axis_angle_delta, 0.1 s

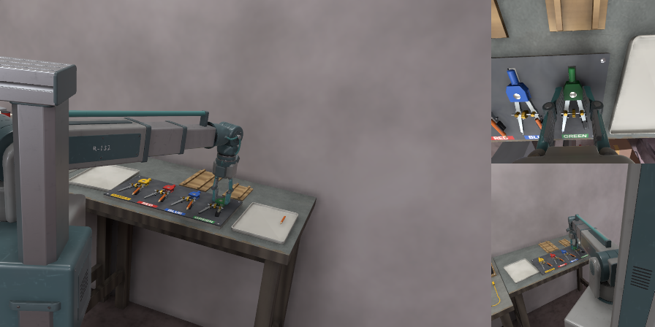R 528 -490 36, 0 0 -100, -43 -90 0, 33. Base. Camera -797 -334 607, 94 -16 -31, -12 -98 13

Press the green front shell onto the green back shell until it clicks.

position: 0.0 0.0 -0.7; rotation: 0.47 0.88 -0.03 0.1; gripper: 2.3
base: 0.0 0.0 0.0
